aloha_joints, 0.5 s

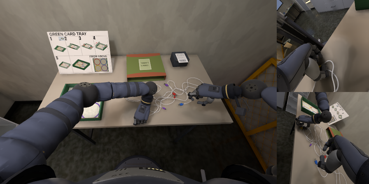R joints 41 84 -63 114 116 -36 -55, 424 -289 959, 8 15 -98, 47 87 18, 8, tips 17 31 106, 18 63 108, 7 43 74, -10 40 66, -22 39 60. L joints 63 -1 -101 61 95 -97 -140, 396 -5 798, 0 -1 -100, 90 -43 0, 14, tips 17 -26 107, 17 -68 107, 6 -44 74, -10 -40 66, -21 -39 60. Torso joints 762. Base. Head 0 54. Camera 123 0 1463, 58 0 -81, 0 -100 0
[1.104, -0.019, -1.764, 1.073, 1.656, -1.687, -2.436, 0.15, 0.017, -0.026, 0.107, 0.017, -0.068, 0.107, 0.006, -0.044, 0.074, -0.010, -0.040, 0.066, -0.021, -0.039, 0.060, 0.719, 1.471, -1.096, 1.996, 2.022, -0.633, -0.967, 0.08, 0.017, 0.031, 0.106, 0.018, 0.063, 0.108, 0.007, 0.043, 0.074, -0.010, 0.040, 0.066, -0.022, 0.039, 0.060, 0.762, 0.000, 0.000, 0.000, 0.000, 0.948]

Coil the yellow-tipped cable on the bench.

[1.035, -0.109, -1.676, 0.976, 1.550, -1.750, -2.445, 0.15, 0.017, -0.026, 0.107, 0.017, -0.068, 0.107, 0.007, -0.044, 0.075, -0.010, -0.040, 0.066, -0.021, -0.039, 0.060, 0.718, 1.469, -1.097, 1.995, 2.022, -0.632, -0.968, 0.08, 0.018, 0.031, 0.106, 0.018, 0.063, 0.107, 0.007, 0.043, 0.075, -0.010, 0.040, 0.066, -0.021, 0.039, 0.060, 0.763, 0.000, 0.000, 0.000, 0.001, 0.948]
